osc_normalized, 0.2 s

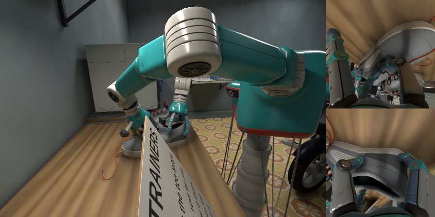R 369 194 58, 8 39 -92, -99 15 -3, 84, tips 0 -51 123, 56 0 123, 0 46 123, -57 0 124. L 446 295 78, -22 -38 -90, 73 54 -41, 0, tips 0 6 110, 95 0 110, 0 -5 110, -94 0 111. Base. Camera 207 803 364, 31 -90 -30, -95 -32 -3

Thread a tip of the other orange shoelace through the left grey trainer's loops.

[0.000, 0.000, 0.000, 0.000, 0.000, 0.000, -0.10, 0.000, 0.000, 0.000, 0.000, 0.000, 0.000, 0.006, 0.000, 0.000, 0.000, 0.000, 0.006, 0.000, 0.000, 0.000, 0.000, 0.000, 0.000, 1.00, 0.000, -0.018, -0.015, -0.020, 0.000, 0.016, 0.000, 0.029, -0.030, 0.029, 0.000, 0.020, 0.000, 0.000, 0.000]
